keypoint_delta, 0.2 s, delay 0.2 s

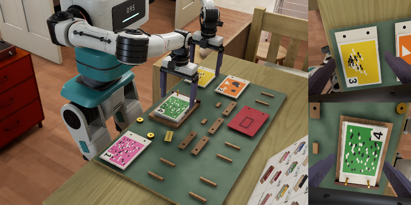R 103 772 1098, 0 100 0, -84 0 55, 117. L 241 785 1364, 0 100 0, 84 0 -55, 119. Base. Camera 844, 1 58 81, 100 -1 0

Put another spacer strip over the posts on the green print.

R526476426441500538558500462 L500500500 B500500500
